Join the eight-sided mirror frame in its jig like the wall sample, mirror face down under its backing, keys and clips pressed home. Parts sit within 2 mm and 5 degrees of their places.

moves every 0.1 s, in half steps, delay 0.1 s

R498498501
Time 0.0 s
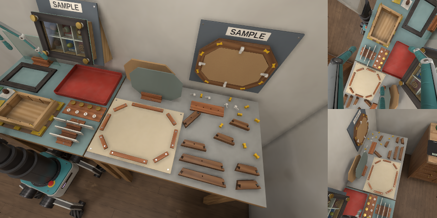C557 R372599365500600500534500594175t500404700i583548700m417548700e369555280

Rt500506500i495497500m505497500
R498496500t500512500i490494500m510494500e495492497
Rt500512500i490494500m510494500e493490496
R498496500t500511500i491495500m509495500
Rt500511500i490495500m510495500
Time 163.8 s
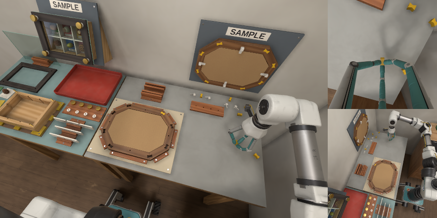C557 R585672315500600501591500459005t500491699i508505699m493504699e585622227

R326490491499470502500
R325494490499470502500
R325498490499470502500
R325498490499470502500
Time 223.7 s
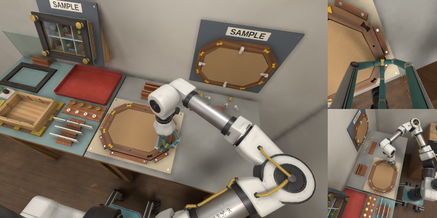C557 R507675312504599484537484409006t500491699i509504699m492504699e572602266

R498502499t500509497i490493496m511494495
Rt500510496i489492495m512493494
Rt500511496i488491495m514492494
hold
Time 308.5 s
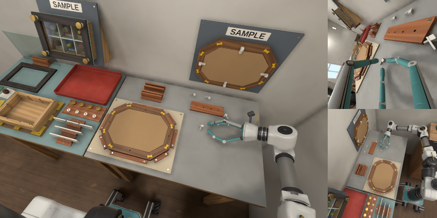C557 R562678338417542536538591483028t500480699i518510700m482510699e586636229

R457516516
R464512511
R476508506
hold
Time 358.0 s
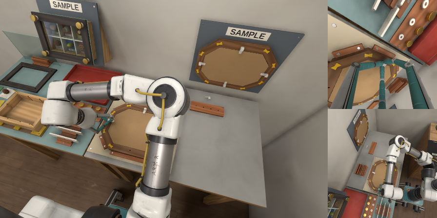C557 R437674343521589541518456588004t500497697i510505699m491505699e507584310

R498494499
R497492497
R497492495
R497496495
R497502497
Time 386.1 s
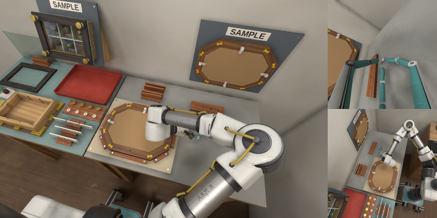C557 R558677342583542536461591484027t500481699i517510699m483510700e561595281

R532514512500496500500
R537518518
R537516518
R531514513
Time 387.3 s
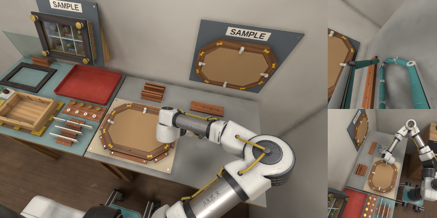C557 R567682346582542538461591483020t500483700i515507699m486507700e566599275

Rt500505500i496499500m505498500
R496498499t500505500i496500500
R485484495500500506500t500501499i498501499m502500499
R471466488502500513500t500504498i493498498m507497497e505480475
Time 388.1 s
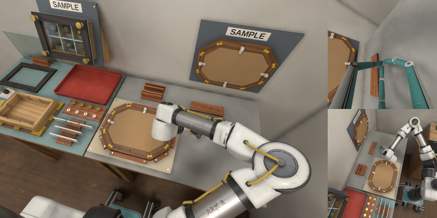C557 R558673342575554538447584485005t500495697i511504699m491503699e567594269

R355442439505510575500t500506498e521492442
R350464438503512579500m517493493e520502452
R349478437501516579500i482493493
R349486437499518581500
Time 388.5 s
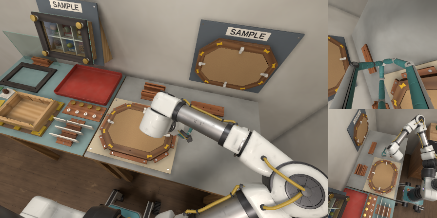C557 R534666333550578537418557491005t500495697i511504699m491502699e570591260

R349490437495518580500
R350494438495518580500e524536475
R350496438491520579500e524536478
R350496438488520579500m518494493e525538477
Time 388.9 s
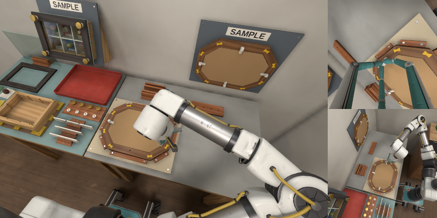C557 R508666323516593533402517500005t500495697i511504699m491502699e573594256

R352498439485520579500
R356502440485520576500
R371514448484518568500
R393526456485514555500
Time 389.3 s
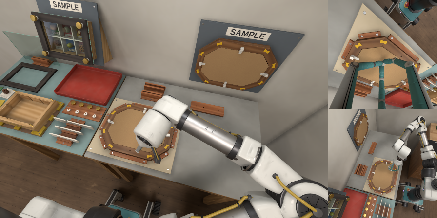C557 R483666313480594527403477511005t500495697i511504699m491502699e575599254

R424534469488510539500
R452534480492506525500
R474524488495502515500
hold
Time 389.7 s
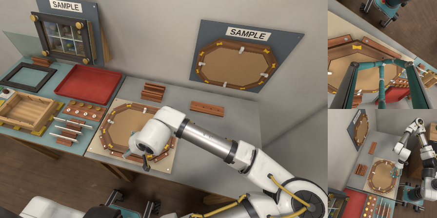C557 R470671308462590523411458518005t500495697i511504699m491502699e577605255

Ri482494493m519495493
hold
hold
R496504499
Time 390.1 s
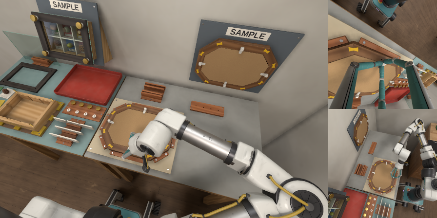C557 R469672308460589522412456518005t500495697i511504699m491503699e578607255

R494508500
R494510500i481495493m519495492
R497508500
R498508499
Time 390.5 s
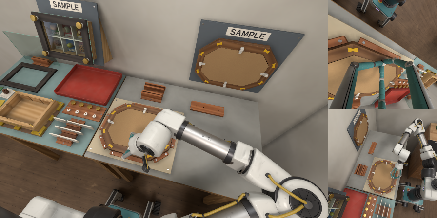C557 R469673308460589522412456518005t500495697i511504699m491503699e578607256

R498506499
Rt500505498i482494493m519495493
hold
Rm519495493
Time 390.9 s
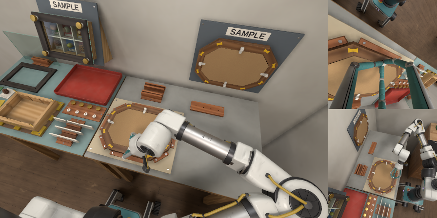C557 R469674308460589522412456518004t500496697i510505699m491503699e578608256

R496504499
hold
hold
R496500499e505498491
R497496497m519496493
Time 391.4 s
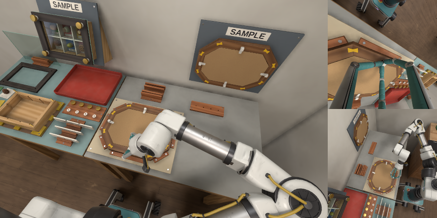C557 R469674308460589522412456518004t500496697i510505699m491503699e578608256

R497494497
R500494497
R500498497
R498502499
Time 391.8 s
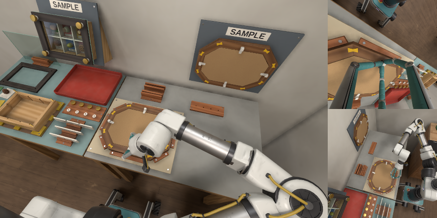C557 R469673308460589522412456518004t500496697i510505699m491503699e578607255

R498504499m520496493
R498506499
Rt500504499
hold
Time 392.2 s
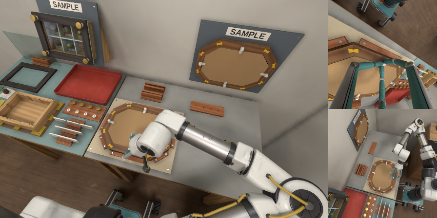C557 R469674308460589522412456518004t500496697i511505699m491504699e578607255

Rm520496492
R496498499
hold
hold
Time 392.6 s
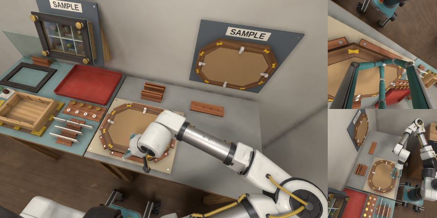C557 R469674308460589522412456518005t500495697i511505699m491504699e578607255

hold
hold
R497500500
R498502499
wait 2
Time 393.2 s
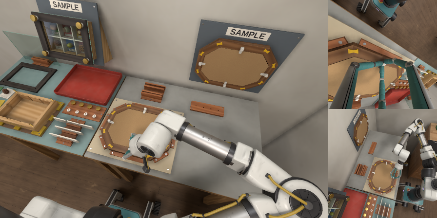C557 R469675308460589522412456518005t500495697i511505699m491503699e578607255

hold
hold
Rt500502500i490497497m510498497
Rt500501500i500500501m500500501
Rt500499500i501500500m499501500
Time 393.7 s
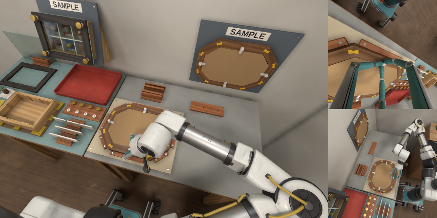C557 R469675308460589522412456518005t500495697i511505699m491504699e578608255

Rt500498500i501501500m499501500
Rt500497500i501501499m499501499
R496498499t500497500i502501500m498501500
Rt500493501i504503500m496503500
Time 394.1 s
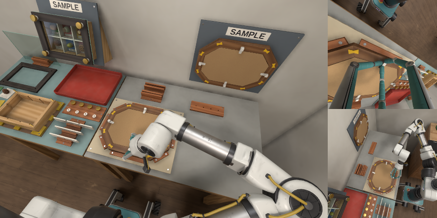C557 R469675308460589522412456518009t500493698i513506699m489505699e578608255

Rt500492501i503503500
Ri500502500m498503500
Rt500493502
R498494499t500492502i499500500
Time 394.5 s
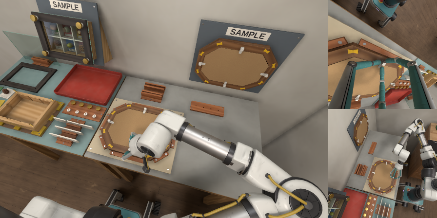C557 R469675308460589522412456518019t500488698i516509699m485508699e578608255

R498482499t500491503
R498470499t500491503m499500500
R497456497t500494502
R497458497t500501500
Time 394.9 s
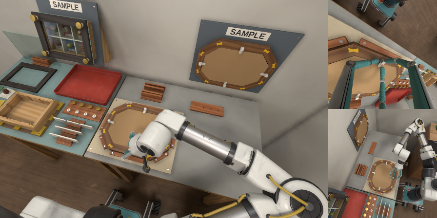C557 R469673308460589522412456518024t500480700i515509699m485508699e578607255

R497470497t500504499
hold
hold
hold
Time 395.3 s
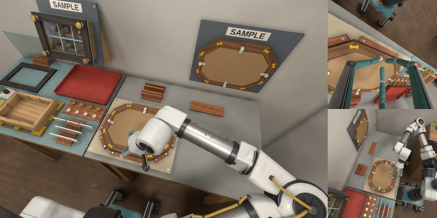C557 R469668308460589522412456518023t500482700i515509699m485508699e578605254

hold
R490496502502494494500t500506500i496498500m504498500
R480496504505482488500
R461496509508462475500t500506500i496498500m504498500
R444496513509440465500t500506500i496498500m504498500e433438603
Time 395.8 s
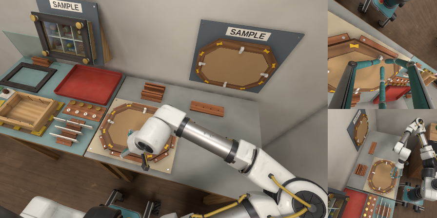C557 R468667308461590522411458515015t500487700i512507699m487507699e577604256

R426496516509420455500t500506500i496498500m504498500
R415496519507406451500t500506500i496498500m504498500
R409496520503398450500t500505500i496497500m504498500
R408498521499396452500i496497500m504498500
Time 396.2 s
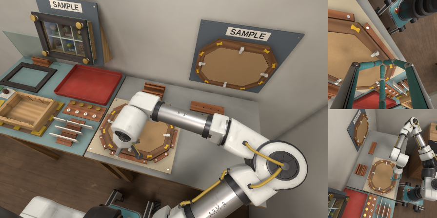C557 R460668310475596513405478478004t500494700i508505699m492505699e562593276

R416508518495404459500i496497500m504497500
R427522514493418468500t500502499i499499500m501499500
R450532510493440478500t500507497i494496497m506496497
R469534505496462486500
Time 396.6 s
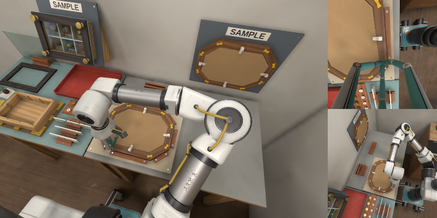C557 R448669313494600503427498432000t500495700i506504700m494504700e539587297

R486530501
R494524498t500506498e492508509
R497520497e500504503
R496520499
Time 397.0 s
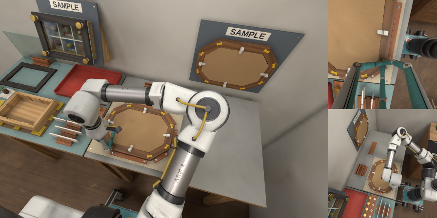C557 R445674314500600500439500421000t500496700i505504699m495504699e532589303

R496524499
R497530500
R497530500
R498526499t500510497i488493496m511493496
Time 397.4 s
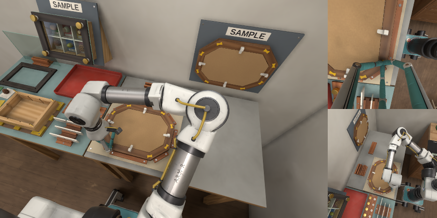C557 R445676314500600501439501421000t500497699i506504699m495504699e531589303

R497508497t500515495i482489493m517489493
R497492497
R497488497
hold
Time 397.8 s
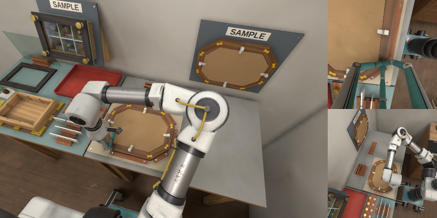C557 R445676314500600501439501420000t500497699i505504699m495504699e531589303

Ri483489492m517489492
hold
hold
hold
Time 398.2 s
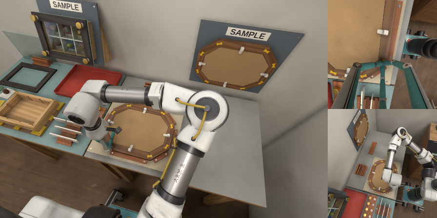C557 R444675314500600501439500420000t500497699i504504699m495504699e531589303

R492488509500496500500
R483478523500490500500
R467474548500480500500t500507498i492494497m507495497
R454478569498470499500t500504498i496497498m504497498
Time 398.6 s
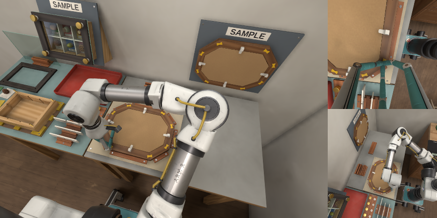C557 R444673315500600501441500419000t500497699i504504699m496504699e531589303

R446490582498466499500t500504498
R447500581500466500500
R457512563500474500500
R471518541503482500500
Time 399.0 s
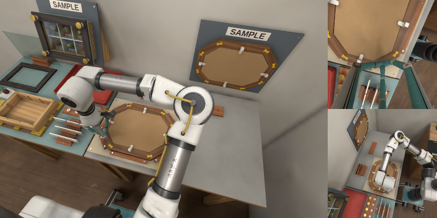C557 R437671327500600499455499411000t500496699i505504699m495504699e523591309

R485520521
R492518509
R497518503
R497520500500498500500
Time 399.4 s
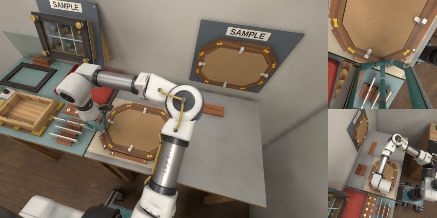C557 R433674332500600500462500407000t500496699i505504699m495504699e519594311

R497524497
R497528497t500507498i493495497m507495497
R497528497t500512496i486491495m514491494
R497524500t500515495i483489493m517490493
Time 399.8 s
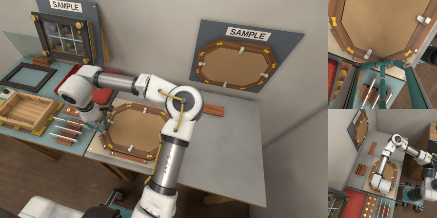C557 R433676332500600500463500407000t500496699i505504699m495504699e519595312

R497508500
R497492497t500515495i483489493m517489493
R497488497
hold
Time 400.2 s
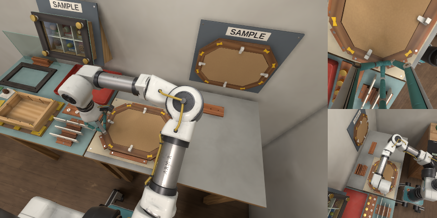C557 R433676333500600500463500407000t500497699i504504699m496504699e519595312

hold
hold
R498496499
hold
